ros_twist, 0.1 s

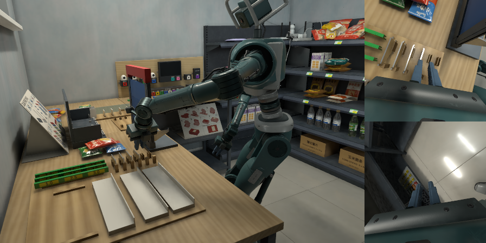R 260 -303 557, 52 -15 -84, -85 -15 -50, 17. L 488 413 884, 35 -38 -86, -69 -72 5, 15. Base. Camera 76 1333 1274, 23 -93 -28, -97 -23 -4

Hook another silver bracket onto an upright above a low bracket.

right_twist: {linear: {x: 0.000, y: 0.000, z: 0.000}, angular: {x: 0.00, y: 0.00, z: 0.00}}
right_gripper: {position: 0.017}
left_twist: {linear: {x: 0.017, y: 0.045, z: -0.026}, angular: {x: -0.04, y: -0.19, z: -0.26}}
left_gripper: {position: 0.015}
cmd_vel: {linear: {x: 0.000, y: 0.000}, angular: {z: 0.00}}
